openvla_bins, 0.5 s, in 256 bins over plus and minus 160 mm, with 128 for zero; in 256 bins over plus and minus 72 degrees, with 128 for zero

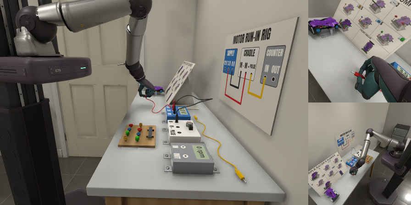R -54 -27 1028, -20 89 41, 94 5 34, 0, tips 17 36 105, 19 54 107, 7 45 63, -10 43 56, -22 41 51. Base. Camera 315, 1 -96 -28

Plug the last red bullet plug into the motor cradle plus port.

120 162 156 125 109 111 0 128 128 128 128 128 128 128 128 128 128 128 128 128 128 128 128 128 128
